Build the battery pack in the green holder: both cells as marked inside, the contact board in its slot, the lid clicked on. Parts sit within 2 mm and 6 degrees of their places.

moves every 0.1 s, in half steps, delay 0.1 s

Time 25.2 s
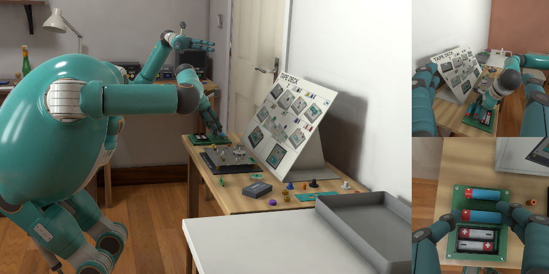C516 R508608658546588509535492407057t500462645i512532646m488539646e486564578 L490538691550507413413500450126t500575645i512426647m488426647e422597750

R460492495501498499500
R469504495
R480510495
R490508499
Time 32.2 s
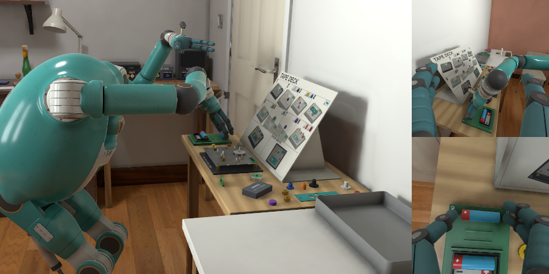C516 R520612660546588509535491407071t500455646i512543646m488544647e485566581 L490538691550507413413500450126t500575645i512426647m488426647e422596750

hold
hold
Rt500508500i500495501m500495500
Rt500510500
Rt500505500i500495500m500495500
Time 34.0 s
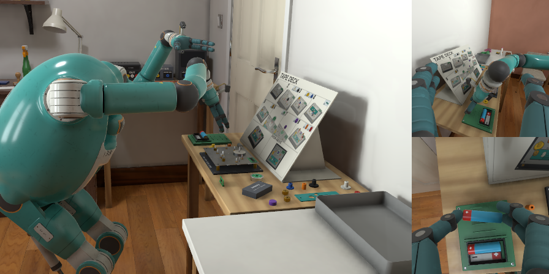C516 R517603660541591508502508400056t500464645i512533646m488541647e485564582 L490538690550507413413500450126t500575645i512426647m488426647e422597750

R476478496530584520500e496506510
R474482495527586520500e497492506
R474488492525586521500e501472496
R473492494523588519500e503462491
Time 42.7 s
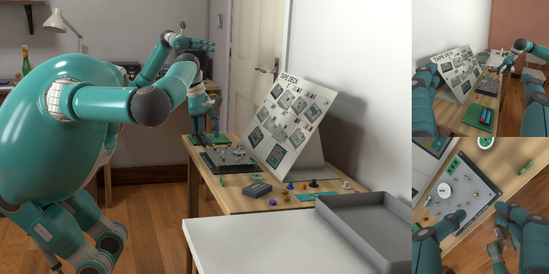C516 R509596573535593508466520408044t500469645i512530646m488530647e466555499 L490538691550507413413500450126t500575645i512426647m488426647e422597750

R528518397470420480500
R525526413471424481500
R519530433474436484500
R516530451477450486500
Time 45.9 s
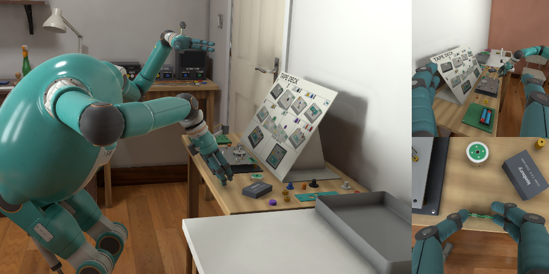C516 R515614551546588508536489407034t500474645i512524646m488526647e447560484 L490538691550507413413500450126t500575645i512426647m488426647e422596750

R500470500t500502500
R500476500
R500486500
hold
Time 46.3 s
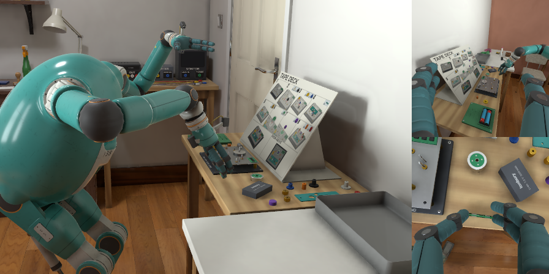C516 R515609551546588508536489407034t500474645i512524646m488526647e446558484 L490538691550507413413500450126t500575645i512426647m488426647e422596750

hold
hold
R500488503499494501500
R497474509499488504500
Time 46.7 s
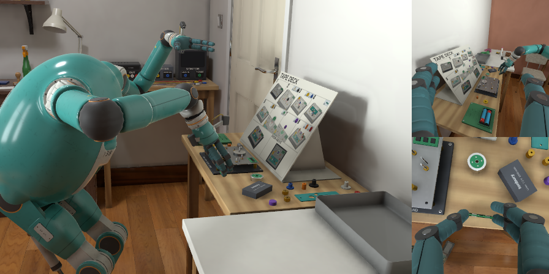C516 R515608551546588508538489408034t500474646i512524646m488526647e447557484 L490538690550507413413500450126t500575645i512426647m488426647e422596750

R495464523497480506500
R491460538496472507500e526484516 Le500502500
R489456558493464510500
R486456575495456511500
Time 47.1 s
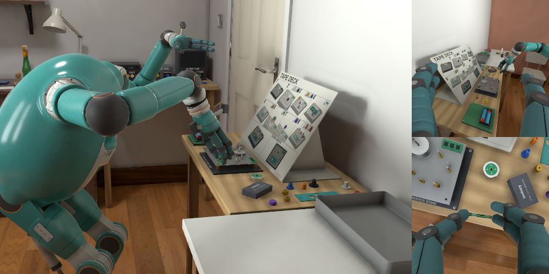C516 R513599560538591514556489418034t500474646i512524646m488526647e452555488 L490538690550507413413500450126t500575645i512426647m488426647e422597750

R484462595496450513500
R483472608497448511500
R483478616499448510500
R482480618500448508500e572498582
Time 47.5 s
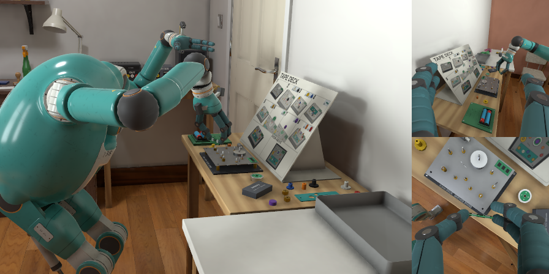C516 R509592583523594524584494446034t500474646i512524646m488526647e468555502 L490538690550507413413500450126t500575645i512426647m488426647e422596750

R482484618503446508500e565500586
R482488618504446507500e558506588
R485498618509448505500e551514589
R488510615510448504500
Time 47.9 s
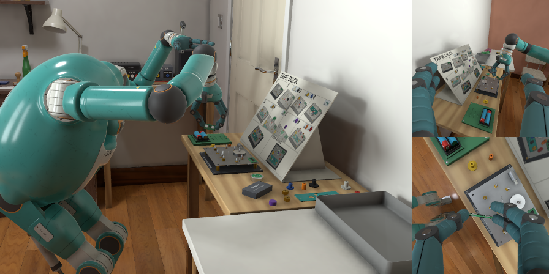C516 R505590609506594533599500483034t500474646i512524646m488526647e482556521 L490538690550507413413500450126t500575645i512426647m488426647e422597750

R487524612510448504500
R490534609513450504500
R493542598514454502500
R494546582513460501500
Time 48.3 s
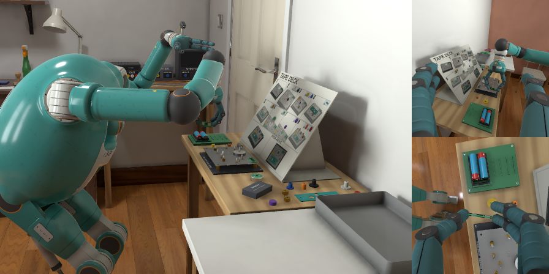C516 R503597633489591539598503522034t500474646i512524646m488526647e488564541 L490538691550507413413500450126t500575645i512426647m488426647e422597750

R495542564511470500500
R497536550508478500500
R499526530506486500500
R499516513
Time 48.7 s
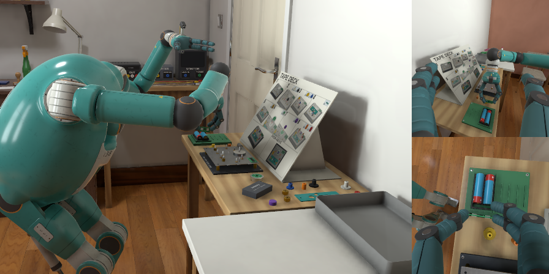C516 R502605644480589542592502539034t500474646i512524646m488526647e489570551 L490538691550507413413500450126t500575645i512426647m488426647e422597750

R499506504501498499500
hold
R500500500
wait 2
R499502504
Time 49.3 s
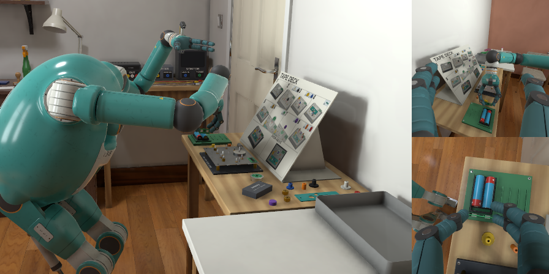C516 R502606645481589542592501540034t500474646i512524646m488526647e489571551 L490538691550507413413500450126t500575645i512426647m488426647e422597750

R496506510
R496510513500502503500
R496514513
R497514509
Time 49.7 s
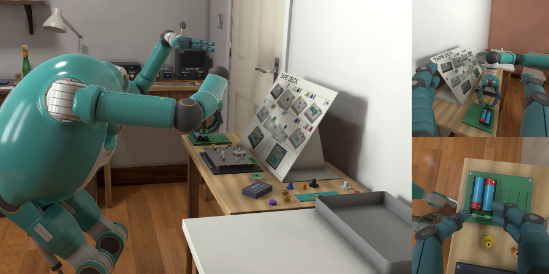C516 R501607647480588543592502539034t500474646i512524646m488526647e489572553 L490538691550507413413500450126t500575645i512426647m488426647e422597750

R499512501
hold
hold
hold
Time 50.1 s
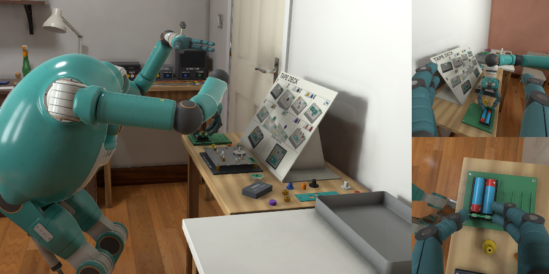C516 R501609647480588543592502539034t500474646i512524646m488526647e489573553 L490538690550507413413500450126t500575645i512426647m488426647e422597750

R501504501499498499500
R501508501
R501508501
R501504499
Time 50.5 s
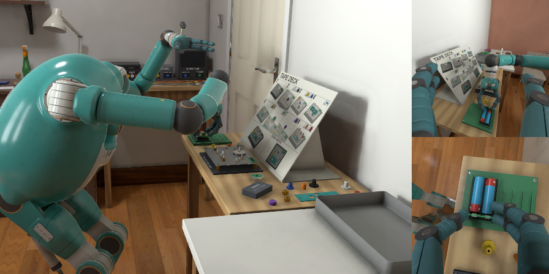C516 R501610648480589542592502540034t500474646i512524646m488526647e489573554 L490538691550507413413500450126t500575645i512426647m488426647e422597750

R499504499501500493500
R496506499504500484500
R496508499504500484500
R496508499504500487500
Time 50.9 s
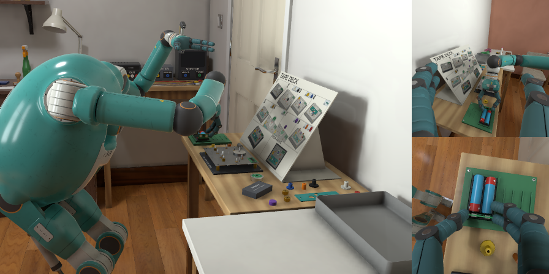C516 R501612647488589543591493540034t500474646i512524646m488526647e489574551 L490538690550507413413500450126t500575645i512426647m488426647e422597750

R497508500
hold
R500502500
hold
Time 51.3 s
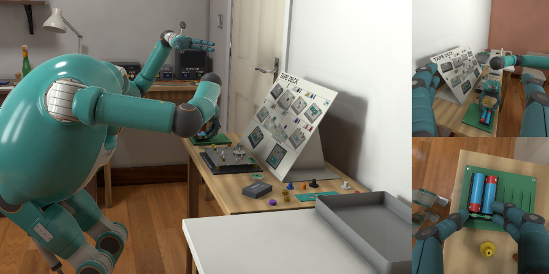C516 R500613647490589544591490540034t500474646i512524646m488526647e489574550 L490538691550507413413500450126t500575645i512426647m488426647e422597750

hold
Rm500498500
Rt500501500m500499500
Rt500499500i500501500m500501500
Rt500497500i500503500m500502500
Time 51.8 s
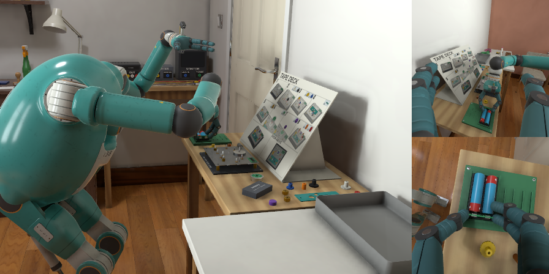C516 R500613647490589544591490540034t500474646i512524646m488526647e489574550 L490538691550507413413500450126t500575645i512426647m488426647e422597750

Rt500496500i500504500m500504500
Rt500495500i500505500m500505500
Rt500492500i500509500m500507500
Rm500506500
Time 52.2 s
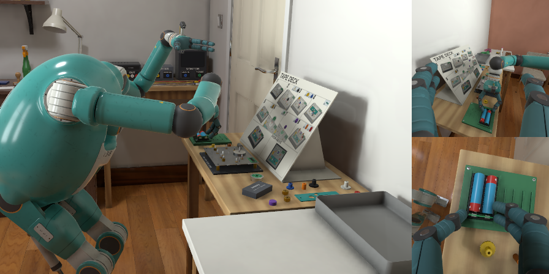C516 R500613647490589544591490540043t500469646i512528646m488530647e489574550 L490538691550507413413500450126t500575645i512426647m488426647e422597750

Ri500506500
hold
hold
R499494499
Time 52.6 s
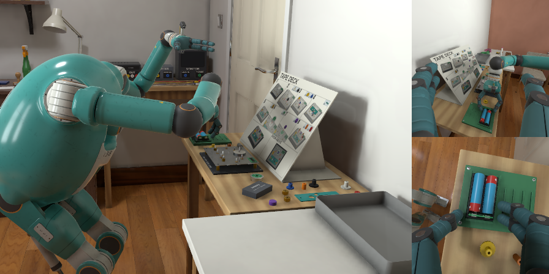C516 R500613647490589544591490540054t500464646i512535646m488535647e489574550 L490538691550507413413500450126t500575645i512426647m488426647e422597750

R501484496
R505474486497504500500
R509466473496508502500
R514454456496514502500
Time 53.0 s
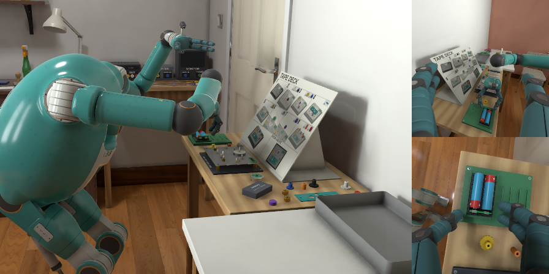C516 R501608644491590543592491537054t500464646i512535646m488535647e489571548 L490538691550507413413500450126t500575645i512426647m488426647e422597750

R521448440494518503500
R529452423493522504500
R533456410492526506500
R536466401492528506500e483468431
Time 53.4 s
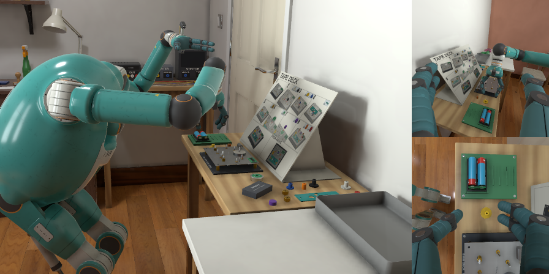C516 R507597628495592540598495522054t500464646i512535646m488535647e487564536 L490538691550507413413500450126t500575645i512426647m488426647e422597750

R535476399492528506500
R537488394490530505500
R539496391490530505500
R539498391493530504500
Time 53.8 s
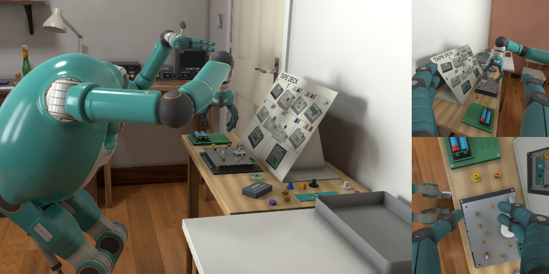C516 R515593604501594535600500499054t500464646i512535646m488535647e482560521 L490538691550507413413500450126t500575645i512426647m488426647e422597750

R539500391493530504500
R539500391492530503500
R539500391493530502500
R539504391494530503500
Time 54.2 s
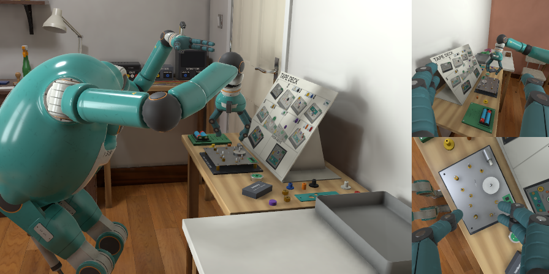C516 R524593580506595530597501476054t500464646i512535646m488535647e474559508 L490538691550507413413500450126t500575645i512426647m488426647e422597750

R538508393494530503500
R538514396494530500500e471494464
R538524399494530500500e472498468
R536532404494530500500e475504474
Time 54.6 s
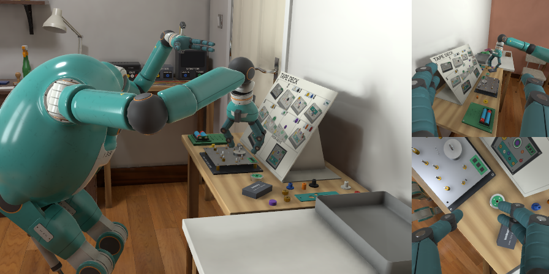C516 R532597557510596524589502455054t500464646i512535646m488535647e467558500 L490538691550507413413500450126t500575645i512426647m488426647e422597750

R532538411496528499500e480506478
R526542426497524500500e485510483
R522538441497518500500
R516528460497514500500
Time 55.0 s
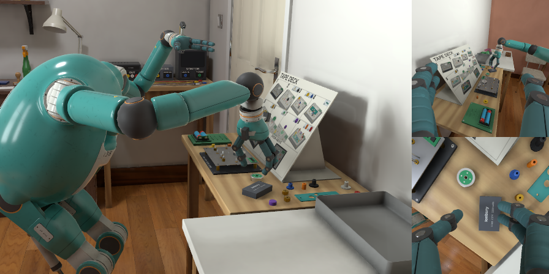C516 R538605540514597520580501440054t500464646i512535646m488535647e464561496 L490538690550507413413500450126t500575645i512426647m488426647e422597750

R511516474499510499500
R504508487
hold
hold
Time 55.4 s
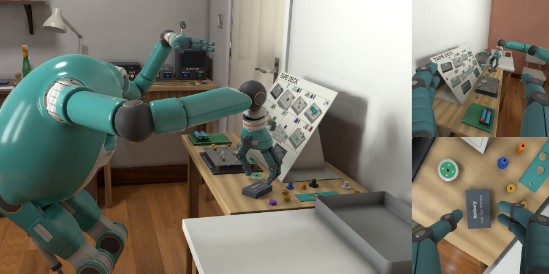C516 R539607536515597518577500436054t500464646i512535646m488535647e463561495 L490538690550507413413500450126t500575645i512426647m488426647e422597750

hold
R499506501499500501500
R497514503
R496522504497500500500
R497528503497500500500
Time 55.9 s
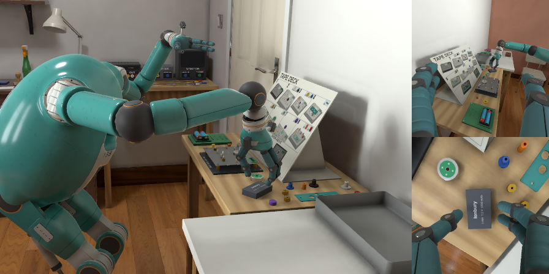C516 R539609537515597518577500436054t500464646i512535646m488535647e463562495 L490538691550507413413500450126t500575645i512426647m488426647e422597750

R499530501
R499528501499500501500
R499520501
R500512500
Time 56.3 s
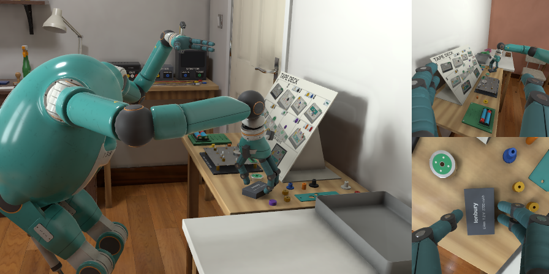C516 R539615537514598516577499436054t500464646i512535646m488535647e463564496 L490538690550507413413500450126t500575645i512426647m488426647e422597750

R500506500
hold
hold
Rt500505500i500495500m500495500
hold
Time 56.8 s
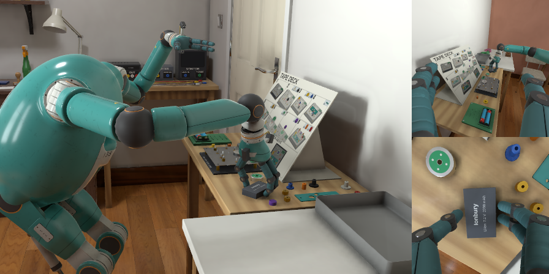C516 R539616537514598516577499436054t500464646i512534646m488535647e463565495 L490538691550507413413500450126t500575645i512426647m488426647e422597750

Rt500505500
Rt500505500i500495500m500495500
Rt500502500m500495500
Rt500500499i500501500m500495500
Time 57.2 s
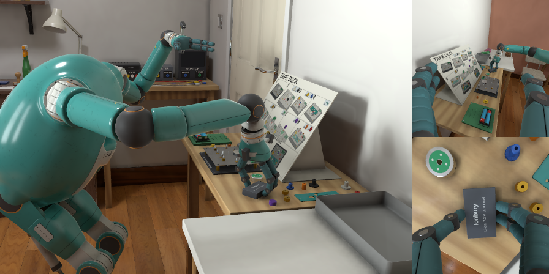C516 R539616537514598516577499436045t500469646i512530647m488531647e463565495 L490538691550507413413500450126t500575645i512426647m488426647e422597750

Rt500503499i500499500m500498500
R500502500t500509498i500495499m500496499
Rt500514497i500490498m500492498
Rt500515497i500489498m500490498
R500498500m500489498
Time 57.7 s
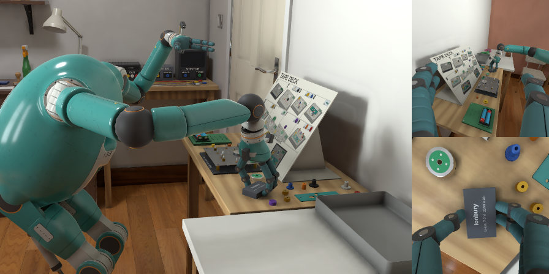C516 R539616537514598516577499436043t500470645i512530647m488530647e463565495 L490538691550507413413500450126t500575645i512426647m488426647e422597750

R500492500i500489498
R500480500
R500468500
R500468500
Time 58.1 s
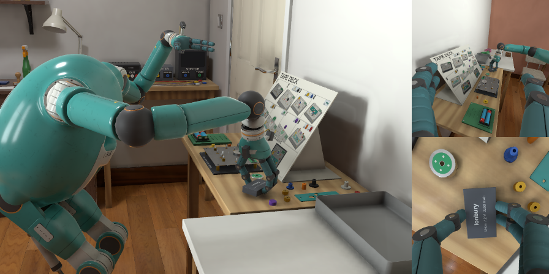C516 R539613537514598516577499436043t500471645i512530647m488530647e463563496 L490538690550507413413500450126t500575645i512426647m488426647e422597750

R500476500
R501486499
hold
hold
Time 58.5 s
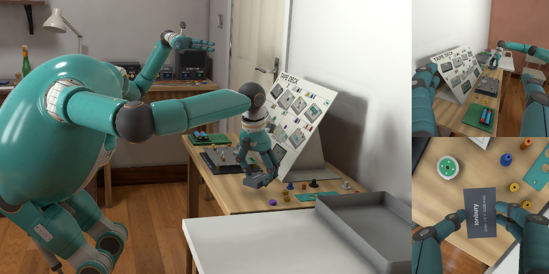C516 R539609537514598516577499436043t500471645i512530647m488530647e463562496 L490538690550507413413500450126t500575645i512426647m488426647e422597750

hold
R496494510500498500500
R492486523500494500500
R487476537500490500500
R482468551500488500500
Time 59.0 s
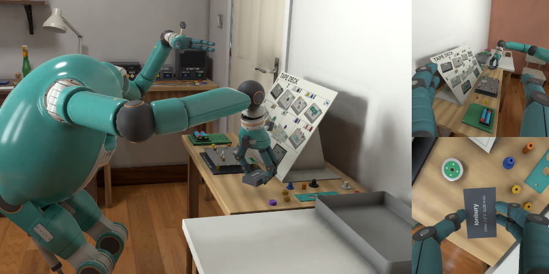C516 R538607540514598517579499438043t500471645i512530647m488530647e464561497 L490538690550507413413500450126t500575645i512426647m488426647e422597750

R475460570500484500500
R470458584499480501500
R469464594499478501500
R466472600499476501500e532484539
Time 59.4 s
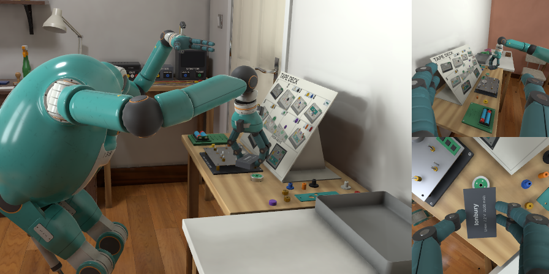C516 R532599556511598517586499449043t500471645i512530647m488530647e469558502 L490538690550507413413500450126t500575645i512426647m488426647e422597750

R463482606500476500500
R463490609500476500500
R463498609501476501500
R462500610501476501500
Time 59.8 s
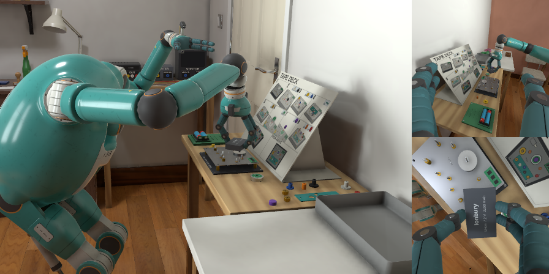C516 R524595580508598519594499466043t500471645i512530647m488530647e477557513 L490538690550507413413500450126t500575645i512426647m488426647e422597750

R462500610500476500500
R462500610500476500500
R462498610503476500500
R463500609503476500500
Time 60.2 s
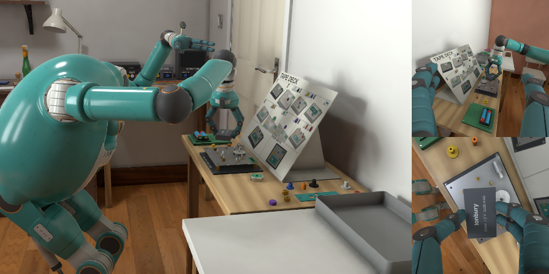C516 R516595604504598520599499484043t500471645i512530647m488530647e485557529 L490538691550507413413500450126t500575645i512426647m488426647e422597750

R463502609503478500500
R462506610503478500500
R463510609501476499500
R463516606501476499500
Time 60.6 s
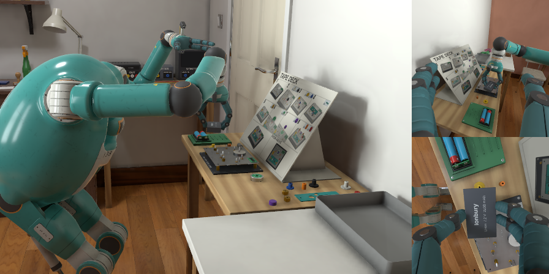C516 R508596628500598521600499501043t500471645i512530647m488530647e489558548 L490538690550507413413500450126t500575645i512426647m488426647e422597750

R466524597503478500500
R471532586503480500500
R476536569503484500500
R482538551503490500500
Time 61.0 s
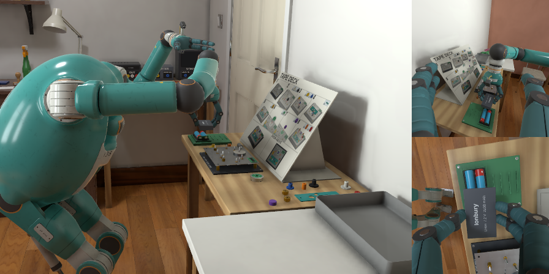C516 R501602649497597522598499517043t500471645i512530647m488530647e489560565 L490538691550507413413500450126t500575645i512426647m488426647e422597750

R488536533501494499500
R493530519501496499500
R499522507
R500514500
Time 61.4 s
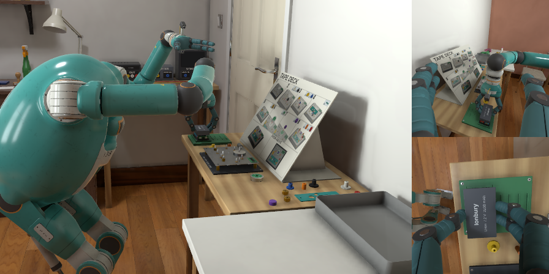C516 R499609655497597523598498522043t500471645i512530647m488530647e488564569 L490538691550507413413500450126t500575645i512426647m488426647e422597750

hold
R500502500
R500500500
hold
hold
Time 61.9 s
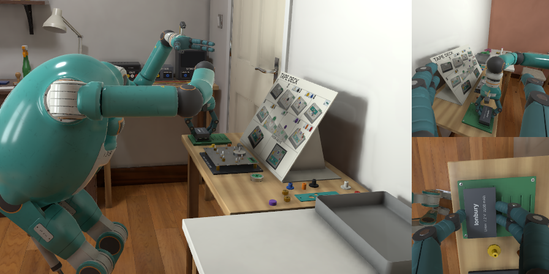C516 R499610655497597523598498522043t500471645i512530647m488530647e489565569 L490538691550507413413500450126t500575645i512426647m488426647e422597750

R500502500499500501500
R500504500
R500506500
R501506499
R500506500
